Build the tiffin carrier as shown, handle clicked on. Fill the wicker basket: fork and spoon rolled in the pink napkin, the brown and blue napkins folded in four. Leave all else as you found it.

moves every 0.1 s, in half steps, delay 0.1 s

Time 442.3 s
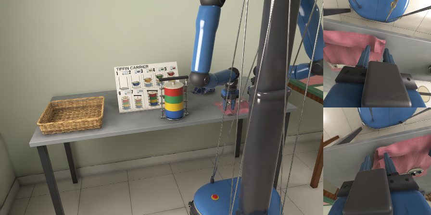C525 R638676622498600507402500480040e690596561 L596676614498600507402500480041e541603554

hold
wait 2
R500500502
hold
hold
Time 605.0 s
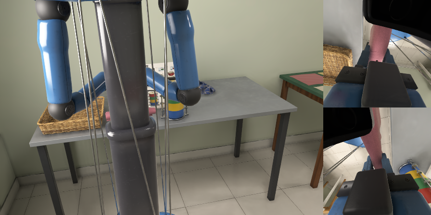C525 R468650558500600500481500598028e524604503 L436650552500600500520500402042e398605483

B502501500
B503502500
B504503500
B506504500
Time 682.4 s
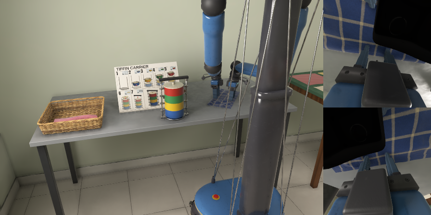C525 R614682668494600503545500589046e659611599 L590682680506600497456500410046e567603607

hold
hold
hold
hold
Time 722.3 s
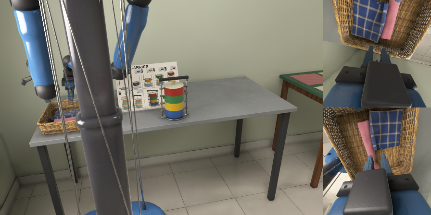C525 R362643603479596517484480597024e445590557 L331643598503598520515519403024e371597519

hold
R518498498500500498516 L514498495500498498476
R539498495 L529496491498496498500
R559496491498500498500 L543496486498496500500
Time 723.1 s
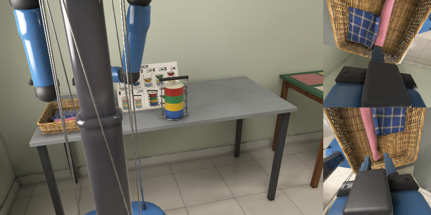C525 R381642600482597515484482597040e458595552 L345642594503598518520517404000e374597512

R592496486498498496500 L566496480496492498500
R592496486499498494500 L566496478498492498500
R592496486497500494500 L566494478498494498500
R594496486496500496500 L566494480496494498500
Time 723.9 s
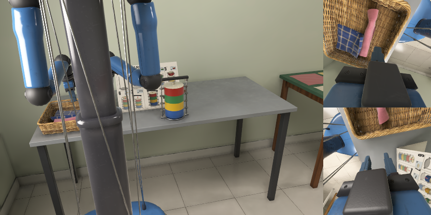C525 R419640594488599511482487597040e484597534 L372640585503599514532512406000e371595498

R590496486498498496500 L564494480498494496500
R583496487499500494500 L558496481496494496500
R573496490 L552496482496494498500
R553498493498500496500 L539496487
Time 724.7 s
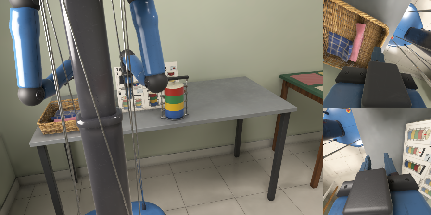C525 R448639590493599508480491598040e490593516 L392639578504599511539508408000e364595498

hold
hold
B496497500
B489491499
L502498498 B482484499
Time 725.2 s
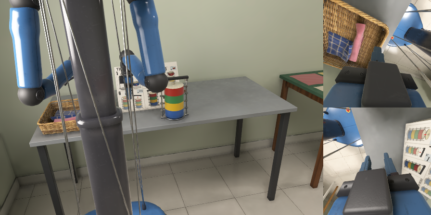C525 R448639589493599508480491598040e491593516 L393639578505599511539508408000e364595497

B475478498
B470474498
B467471498
B466470498
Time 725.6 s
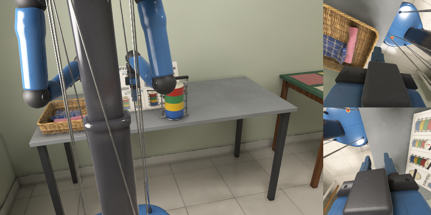C525 R459639581493599508481491598040e501593507 L404639570505599511538508408000e375595490

B467471497
B470474497
B474478498
B479483499
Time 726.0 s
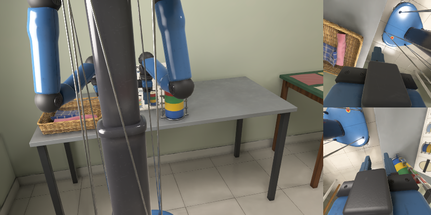C525 R476639569493599508482491598040e517593495 L420638558504599511538509408000e390595479

B486488499
hold
B500497500
B501495500
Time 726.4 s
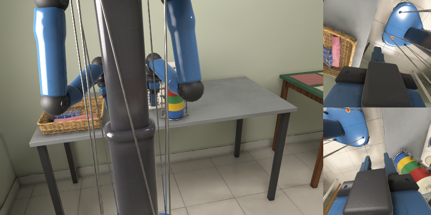C525 R483639563493599509482490598040e524593490 L428638553504599511537509408000e397595473

B500489500
B500484500
B499478500
B499473500
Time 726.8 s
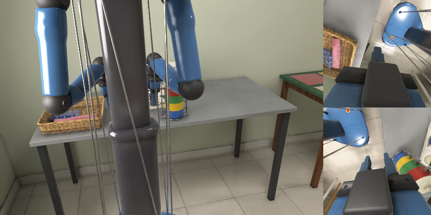C525 R485639565494599508482491598040e528593491 L430639555505599511537508408000e401595474

B499469500
R502500502 B500466500
B500462501
B501459501
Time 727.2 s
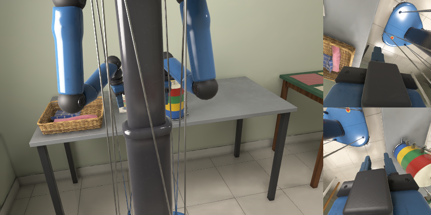C525 R499639567493599508482491598040e541593493 L444639557505599511537509408000e414595477

B500455500
B500452500
B500449500
B500447500
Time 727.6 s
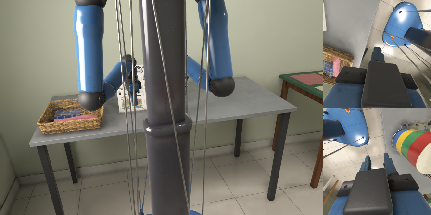C525 R518639571493599508482491598040e560593497 L462639561505599511538508408000e433595480

B500445500
B500444500
B500443500
B500442500
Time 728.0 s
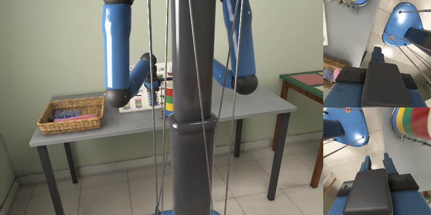C525 R542639576493599508482491598040e583593502 L486639565505599511538508408000e456595485

B500442500
B500443500
B500443500
B500444500
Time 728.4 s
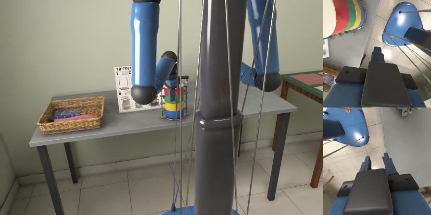C525 R564639580493599508482491598040e608593506 L508639570505599511538508408000e481595490

B500446501
B500448501
B500451500
B500453500
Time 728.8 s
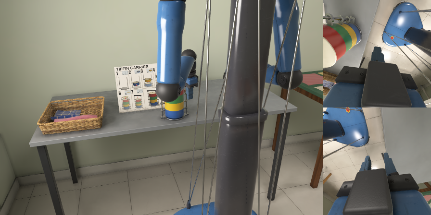C525 R588639585493599508482491598040e632593511 L532639574504599511538508408000e505595495

B500456500
B500460500
B500464500
B500468500
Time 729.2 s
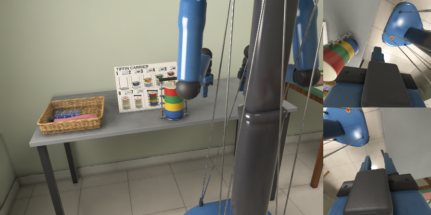C525 R610639589493599508482491598040e651593515 L554639579504599511538508408000e524595498

B500472500
B500477500
B500481500
B500486500
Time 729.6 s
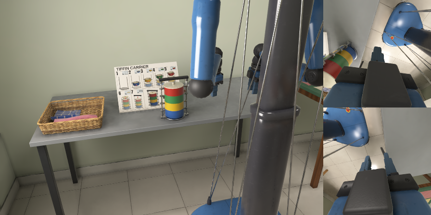C525 R622639592493599508482491598040e663593517 L567639581504599511538508408000e536595501

B500491500
hold
B503498500
B509497500
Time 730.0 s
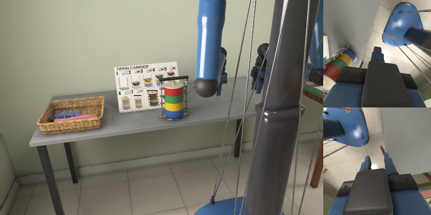C525 R626639593493599508482491598040e668593518 L571639582504599511538508408000e541595502

B517493501
B524490501
B530487500
B535486500
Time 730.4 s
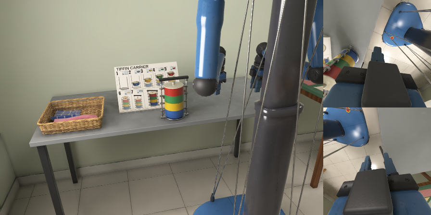C525 R626639597493599509481490598040e669593525 L571638586505599511538509408000e542595508

B538485501
B539484501
B539484501
B538485501
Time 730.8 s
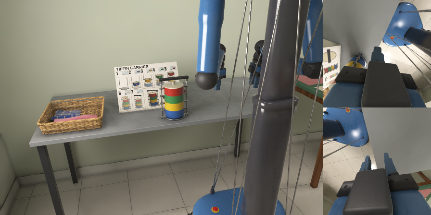C525 R630639615493599508481491598040e672593543 L575639604504599511538508408000e545595526

B536486501
B532487500
B527489500
B520492500
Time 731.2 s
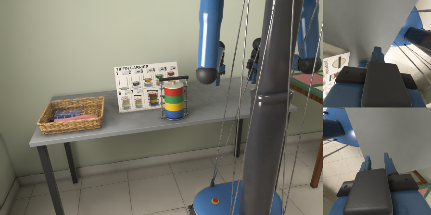C525 R633639632493599508481491598040e675593560 L577639621504599511538508408000e548595542

B513495500
B506498500
hold
hold
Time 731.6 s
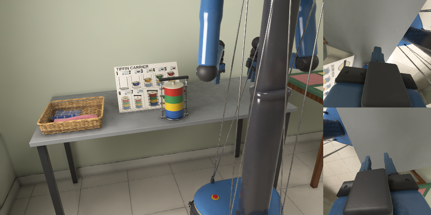C525 R634639641493599508481491598040e676593567 L579639630504599511538508408000e549595549

hold
hold
hold
hold
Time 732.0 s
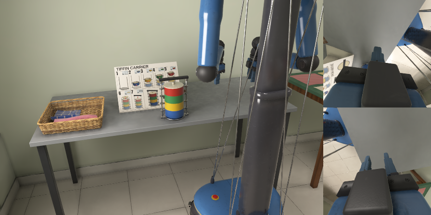C525 R634639640493599508481491598040e676593566 L579639629505599511538509408000e549595549

hold
hold
hold
R500502498 L500502498
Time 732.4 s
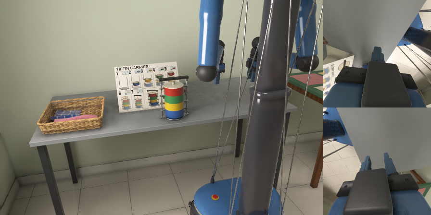C525 R634639641493599508481491598040e676593566 L579639630504599511538508408000e549595549

R500512500e500512500 L500512500e500512500
R500528502e500530500 L500528502e500530500
R500542502e500540500 L500542502e500540500
R500550500e500540498 L500550500e500540498
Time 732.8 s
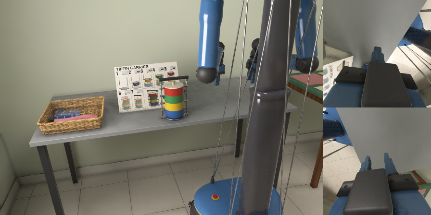C525 R634641640493599508481491598040e676596566 L579641629504599511538508408000e549598549

R500548498e500540498 L500548498e498540498
R500540498e500542500 L500540500e500542500
R500540500e500542500 L500540500e500542500
R500540502e500542500 L500540500e500542500
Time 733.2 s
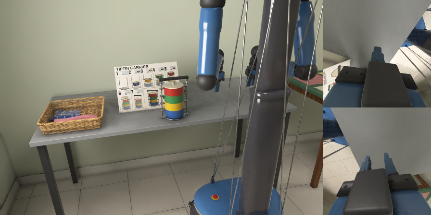C525 R634652640493599508481491598040e676605566 L579651629504599511538508408000e549607549

R500540500e500542500 L500540500e500542500
R500534500e500542500 L500534500e500542502
R500522500e500536502 L500522500e502536502
hold
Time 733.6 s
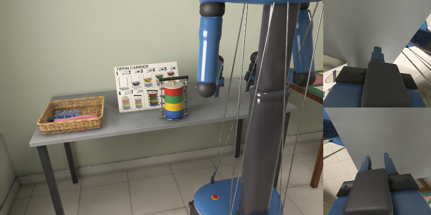C525 R634662640493599508481491598040e676614566 L579661629504599511538508408000e549616549

hold
hold
hold
hold
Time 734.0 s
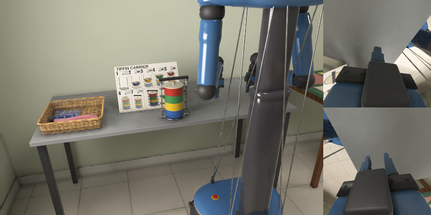C525 R634662640493599508481491598040e676616566 L579662629505599511538508408000e549618549

R508500503500504500500 L497500512502494500500
R518500505500508500500 L494498526502486500500
R527500510498510500500 L491496537502476500500
R533498513498514500500 L488496549504472500500
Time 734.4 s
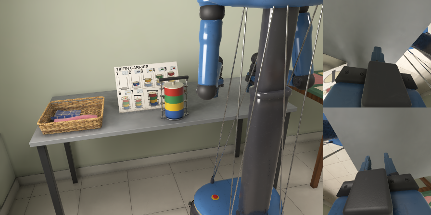C525 R637662641493599508485491598040e676616566 L578662633504599512545509411000e550618551

R539498515498516500500 L486496555506468500500
R541498515498516500500 L485494559506464500500
R543498517498518500500 L485494561506464500500
R543498517500518498500 L485494561506464502500
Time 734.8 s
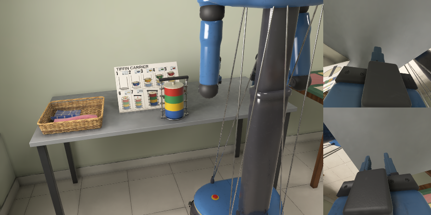C525 R644662644494600507495492600040e671616564 L575661644500599516563512423000e554620559

R543498516500518498500 L483494559506464502500
R543498516498518500500 L483494559506464500500
R543498516498518500500 L481496559506464500500
R541498515498516498500 L477496558506464500500
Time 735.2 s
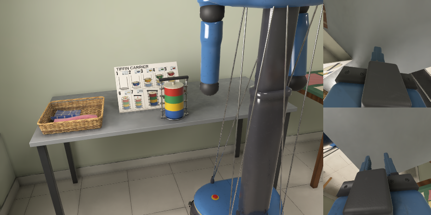C525 R654662648495600507509493599040e665617565 L572660657495598519581515444000e557621570

R537498515498514498500 L471498560506464500500
R533498513498514500500 L467500562504464500500
R525498510500512500500 L461502561502464500500
R516500505 L457502561502466500500
